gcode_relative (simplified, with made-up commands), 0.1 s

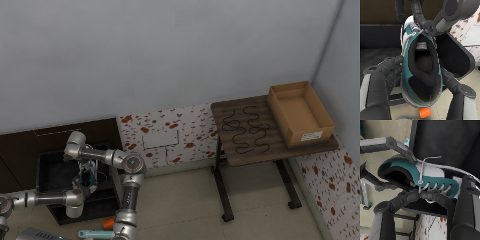R 652 -209 531, -2 0 -100, 99 12 -2, 0, tips 0 -10 128, 23 91 139, 0 8 130, -23 89 139. L 603 -184 470, 84 -34 -43, -38 -92 -1, 74, tips 0 49 145, 23 -41 146, 0 -43 147, -23 -47 147. Base. Camera -541 -318 2212, 60 -22 -77, -36 -93 -2

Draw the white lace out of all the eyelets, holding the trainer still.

T1 G91 G1 X-0.5 Y-7.1 Z1.6
T1 M100 (ring) 0.0 -0.9 -0.1
T2 G91 G1 X0.0 Y0.0 Z0.0 A0.0 B0.0 C0.0 S59.3
